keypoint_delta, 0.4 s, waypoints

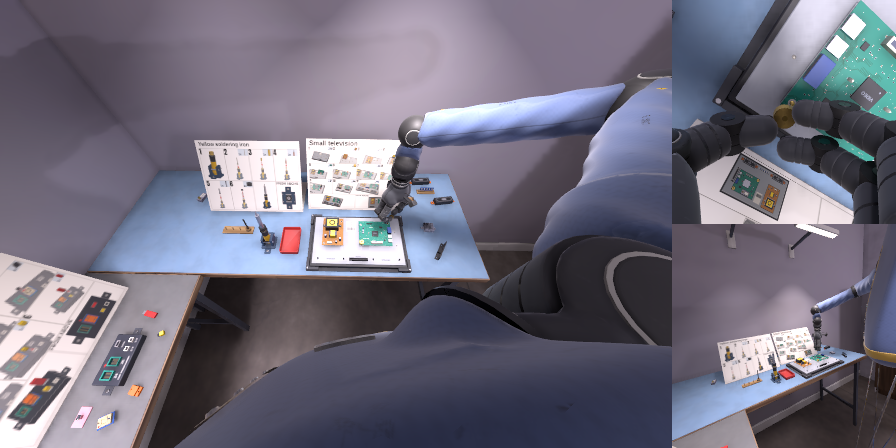R 218 719 555, 1 100 -1, -86 0 -52, 4, tips 0 -17 159, 15 15 161, -15 5 158. Base. Head -22 54. Camera 1577, 0 81 58, 100 0 0

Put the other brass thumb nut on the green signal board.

R491520500494500498502500502t500505497i500493496m500500500 B500500501 E503500
